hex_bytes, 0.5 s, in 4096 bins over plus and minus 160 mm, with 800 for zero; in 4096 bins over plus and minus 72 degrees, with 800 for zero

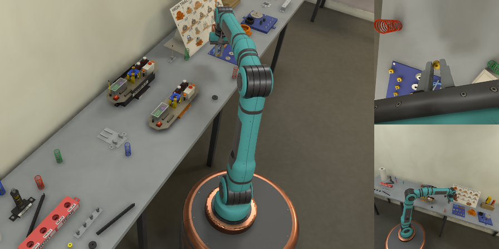R 234 1173 1621, 1 100 0, -99 1 -10, 14. Camera 2125, 4 73 68, 100 -6 0

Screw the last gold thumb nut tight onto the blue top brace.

A82B127D98037F532EF13
